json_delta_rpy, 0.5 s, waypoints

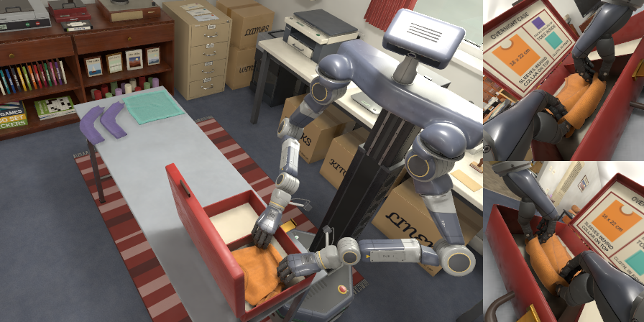R 417 -5 44, 22 13 -97, 85 46 26, 7, tips 15 38 124, 21 59 126, 4 60 126, -13 56 122, -28 58 109. L 425 126 45, 22 -13 -97, -83 50 -26, 4, tips 17 -43 122, 21 -62 125, 4 -62 125, -12 -57 122, -28 -59 109. Base. Camera 1015 454 1120, -49 -55 -68, -82 56 13

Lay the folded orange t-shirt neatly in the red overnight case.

{"right": {"position": {"x": 0.8, "y": 1.5, "z": 1.9}, "rotation": {"roll": -2.2, "pitch": 3.6, "yaw": -0.1}, "grip": 0.28, "thumb": {"thumb_x": 0.0, "thumb_y": -11.6, "thumb_z": 0.9}, "index": {"index_x": 0.2, "index_y": 8.1, "index_z": -0.2}, "middle": {"middle_x": -0.2, "middle_y": 8.1, "middle_z": -0.1}, "ring": {"ring_x": 0.0, "ring_y": 12.3, "ring_z": 0.0}, "little": {"little_x": 0.0, "little_y": 12.6, "little_z": 0.0}}, "left": {"position": {"x": 0.8, "y": -1.6, "z": 1.3}, "rotation": {"roll": 2.1, "pitch": 3.8, "yaw": 0.0}, "grip": 0.31, "thumb": {"thumb_x": -2.1, "thumb_y": 19.1, "thumb_z": 1.9}, "index": {"index_x": -0.2, "index_y": -6.3, "index_z": 0.0}, "middle": {"middle_x": 0.0, "middle_y": -6.2, "middle_z": 0.0}, "ring": {"ring_x": 0.0, "ring_y": -11.0, "ring_z": 0.0}, "little": {"little_x": 0.0, "little_y": -10.8, "little_z": 0.0}}, "base": {"forward": 0.0, "left": -0.1, "turn_left": 0.0}}
